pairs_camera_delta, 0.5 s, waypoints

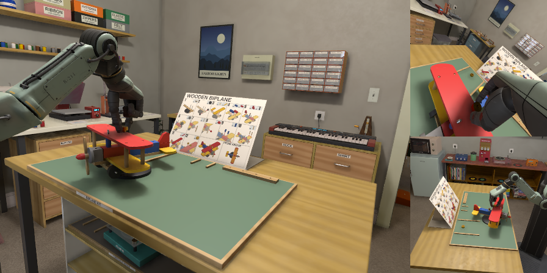R -258 -34 821, -6 97 23, 32 -20 93, 12, tips 20 35 148, 21 79 150, 8 54 85, -14 50 75. Base. Camera 332, 5 -97 -22

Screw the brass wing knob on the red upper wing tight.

position x=+0 y=+0 z=+0 grip=-11 thumb thumb_x=-18 thumb_y=+8 thumb_z=+0 index index_x=+17 index_y=-7 index_z=+0 middle middle_x=+0 middle_y=+0 middle_z=+0 ring ring_x=+0 ring_y=+0 ring_z=-1 | base forward=+0 left=+0 turn_left=+0.0
